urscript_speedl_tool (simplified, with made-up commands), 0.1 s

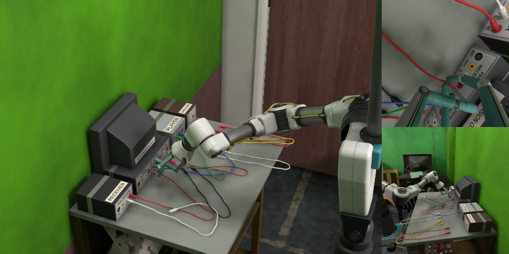R -125 1410 1763, -51 83 23, -76 -56 33, 35, tips 0 53 154, 8 4 200, -8 4 200. Base. Camera 1454, -1 56 83, 100 1 0

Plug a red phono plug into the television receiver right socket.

speedl(in_tool([-0.002, 0.024, 0.009, 0.10, 0.03, 0.03]), a=5)
rq_move(227)
set_thumb([0.000, 0.000, 0.000])
set_index([0.000, 0.000, 0.000])
set_middle([0.000, 0.000, 0.000])
set_base([0.000, 0.000, 0.00])
